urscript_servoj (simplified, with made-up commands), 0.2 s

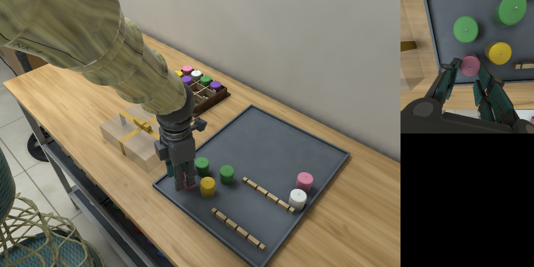R joints 157 34 2 131 -57 -39 46, 538 -341 61, -1 0 -100, -15 -99 0, 36. Torso joints 540. Base. Camera 307 -778 675, 40 60 -69, 81 -58 -3
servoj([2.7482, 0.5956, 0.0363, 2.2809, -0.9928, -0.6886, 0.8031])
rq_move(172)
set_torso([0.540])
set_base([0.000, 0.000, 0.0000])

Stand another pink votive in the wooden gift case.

servoj([2.7591, 0.6019, 0.0394, 2.2801, -0.9871, -0.7034, 0.7980])
rq_move(255)
set_base([0.000, 0.000, 0.0003])
